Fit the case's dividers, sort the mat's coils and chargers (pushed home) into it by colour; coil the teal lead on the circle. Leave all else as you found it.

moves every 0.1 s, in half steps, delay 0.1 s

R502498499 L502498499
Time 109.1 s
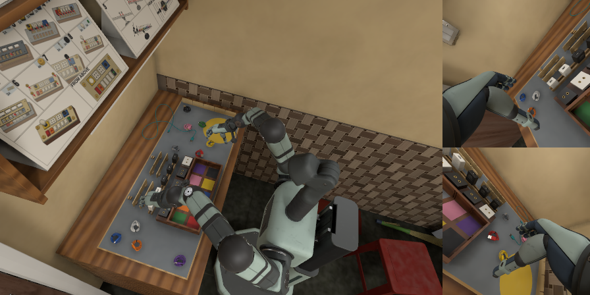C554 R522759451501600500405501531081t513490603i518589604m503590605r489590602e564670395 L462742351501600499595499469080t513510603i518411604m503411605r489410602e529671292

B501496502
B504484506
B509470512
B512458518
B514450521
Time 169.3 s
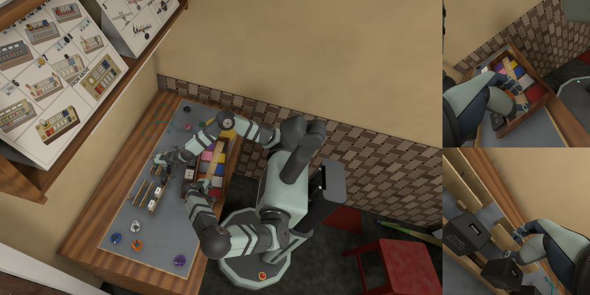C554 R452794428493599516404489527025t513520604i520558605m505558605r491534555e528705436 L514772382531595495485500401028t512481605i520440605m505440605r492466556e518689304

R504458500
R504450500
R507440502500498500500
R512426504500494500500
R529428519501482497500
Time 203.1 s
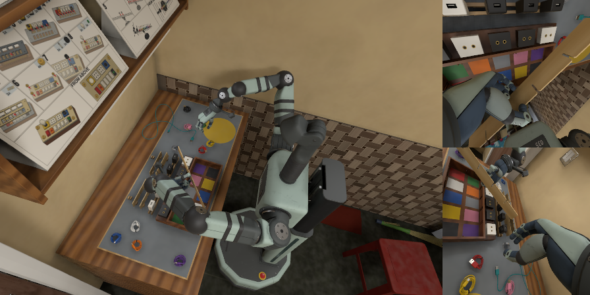C554 R506747455501600499413500451022t512522604i520556605m505557605r491534555e593689488 L493763395588499548498400501022t513485591i514438592m505462553r492464547e503710327

R467498418500504500500t500501500i500499500m500498500r501500500e438484476
R467498412501504502500t501507498i500496499m500496499r500500499e437472464 Lt501488496
R467498412t500495502i501502501m500502502r500500501e438470455
R467498414499502503500m500502501
R468498416498504501500
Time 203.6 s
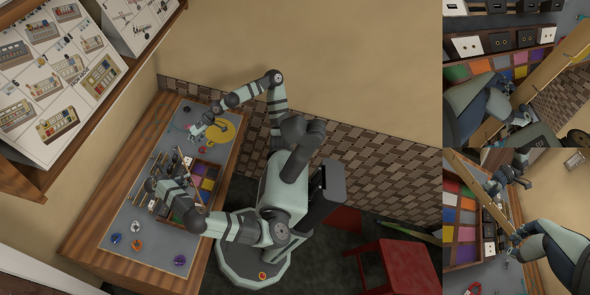C554 R497747435501600500411501454011t513529603i520553605m505553604r492534555e577683481 L493764394588499548498400501022t513485591i514438592m505462553r492464547e503710327

R470498420
R472500427500502500500
R477500440501502502500
R484502457501502502500
R493508475
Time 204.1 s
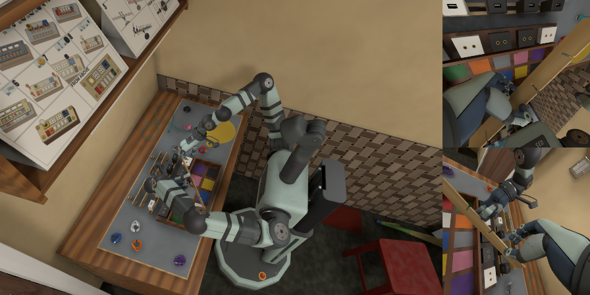C554 R488747414501600500410501456018t513525605i520555606m505555605r492534555e564677466 L493764394588499548498400501022t513485591i514438592m505462553r492464547e503710327

R498512488
R500510496498500501500
R502506499
hold
hold
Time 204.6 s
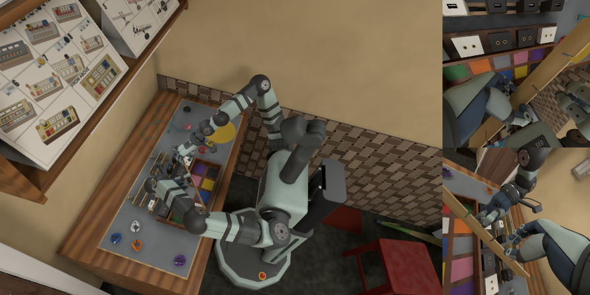C554 R487749411500600500410500457018t513525605i520555606m505555605r492534555e561678464 L493764394588499548498400501022t513485591i514438592m505462553r492464547e503710327

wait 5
R503500501
hold
hold
hold
R500514500499502496500
